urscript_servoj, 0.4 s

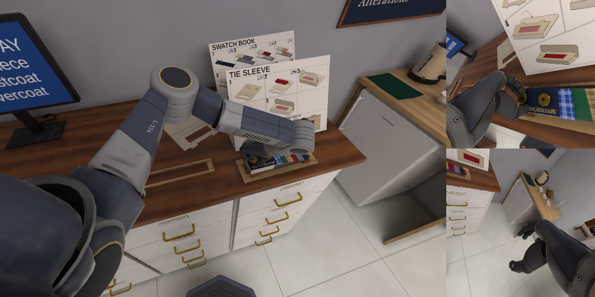R joints 13 104 76 122 -78 -115 -120, 252 -453 239, 0 0 -100, 99 -17 0, 63, tips 15 8 124, 24 85 125, 6 86 125, -10 40 66, -21 39 60. L joints 3 90 -110 74 72 -99 140, 517 69 62, 0 0 -100, -38 -93 0, 27, tips 15 -26 124, 24 -68 125, 5 -68 125, -10 -40 61, -21 -39 55. Torso joints 755. Base. Head 21 50. Camera 106 26 602, 60 23 -77, 36 -93 0
servoj([0.2313, 1.8228, 1.3321, 2.1306, -1.3584, -1.9985, -2.0936]) # right
rq_move(89) # right
set_thumb([0.015, 0.008, 0.124]) # right
set_index([0.024, 0.085, 0.125]) # right
set_middle([0.006, 0.086, 0.125]) # right
set_ring([-0.010, 0.040, 0.066]) # right
set_little([-0.021, 0.039, 0.060]) # right
servoj([0.0470, 1.5712, -1.9259, 1.2877, 1.2509, -1.7227, 2.4514]) # left
rq_move(184) # left
set_thumb([0.015, -0.026, 0.124]) # left
set_index([0.024, -0.068, 0.125]) # left
set_middle([0.005, -0.068, 0.125]) # left
set_ring([-0.010, -0.040, 0.061]) # left
set_little([-0.021, -0.039, 0.055]) # left
set_torso([0.755])
set_base([0.000, 0.000, 0.0000])
set_head([0.3665, 0.8743])

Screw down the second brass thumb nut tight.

servoj([0.2332, 1.8211, 1.3358, 2.1325, -1.3573, -1.9982, -2.0971]) # right
set_thumb([0.015, 0.007, 0.124]) # right
set_index([0.024, 0.086, 0.125]) # right
set_middle([0.007, 0.086, 0.125]) # right
servoj([-0.0531, 1.5039, -1.8470, 0.9759, 1.4130, -1.8963, 2.7255]) # left
rq_move(206) # left
set_thumb([0.015, -0.030, 0.124]) # left
set_index([0.024, -0.064, 0.125]) # left
set_middle([0.006, -0.063, 0.125]) # left
set_ring([-0.010, -0.040, 0.066]) # left
set_little([-0.022, -0.039, 0.060]) # left
set_base([0.000, 0.000, 0.0004])
set_head([0.3674, 0.8725])
